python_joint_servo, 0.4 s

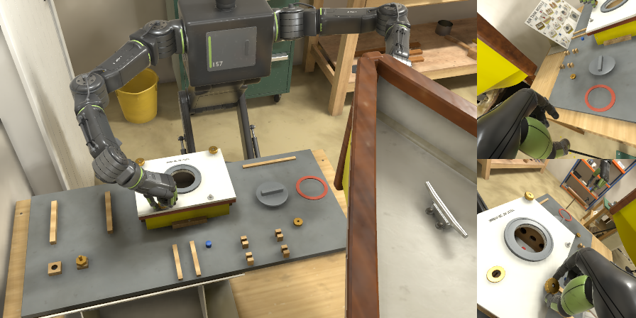R joints 88 48 -88 59 126 -85 -84, 542 -297 132, 1 0 -100, -6 100 0, 11, tips 15 29 125, 15 66 126, 7 44 74, -10 40 66, -21 39 60. L joints 111 68 -108 99 111 -56 -22, 498 295 190, 1 0 -100, -68 73 -1, 22, tips 15 -21 124, 15 -73 125, 7 -43 74, -10 -40 66, -21 -39 60. Torso joints 376. Base. Camera 1373 -308 1095, -69 18 -70, 25 97 1
right.servo_j([1.544, 0.832, -1.538, 1.033, 2.191, -1.482, -1.465])
right.gripper.move(0.011)
right.move_thumb(0.015, 0.029, 0.125)
right.move_index(0.015, 0.066, 0.126)
right.move_middle(0.007, 0.044, 0.074)
right.move_ring(-0.010, 0.040, 0.066)
right.move_little(-0.021, 0.039, 0.060)
left.servo_j([1.946, 1.193, -1.882, 1.722, 1.931, -0.970, -0.377])
left.gripper.move(0.022)
left.move_thumb(0.015, -0.021, 0.124)
left.move_index(0.015, -0.073, 0.125)
left.move_middle(0.007, -0.043, 0.074)
left.move_ring(-0.010, -0.040, 0.066)
left.move_little(-0.021, -0.039, 0.060)
torso.move(0.376)
base.move(0.000, 0.000, 0.000)

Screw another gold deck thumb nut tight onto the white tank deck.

right.servo_j([1.574, 0.871, -1.588, 1.100, 2.204, -1.396, -1.361])
right.gripper.move(0.000)
right.move_thumb(0.016, 0.041, 0.121)
right.move_index(0.017, 0.056, 0.123)
right.move_middle(0.007, 0.044, 0.072)
right.move_ring(-0.010, 0.040, 0.064)
right.move_little(-0.021, 0.039, 0.058)
left.servo_j([1.971, 1.192, -1.906, 1.723, 1.941, -0.967, -0.378])
left.move_thumb(0.015, -0.020, 0.124)
left.move_ring(-0.010, -0.041, 0.065)
torso.move(0.374)
